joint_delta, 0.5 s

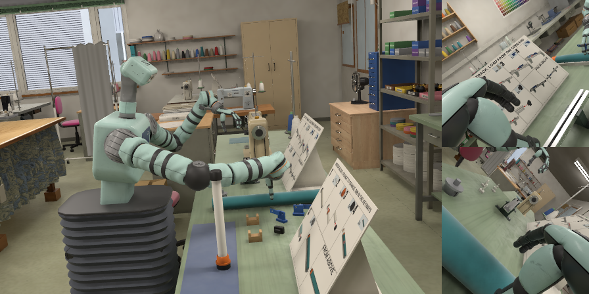R joints 70 46 -53 67 145 -76 -51, 586 -109 63, 0 31 -95, -1 95 31, 75, tips 13 -5 104, 18 83 105, 3 84 105. L joints 26 58 28 117 117 -105 42, 463 343 230, 14 -32 -94, -90 36 -26, 50, tips 13 -7 105, 18 -71 106, 4 -70 105. Torso joints 201. Base. Camera 444 -1755 599, -2 98 -21, 100 0 -8

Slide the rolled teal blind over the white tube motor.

R473470505464487500460499t500500500i500500500m500500500 L500500500500500500500501t500500500i500500500m500500500 B500500500
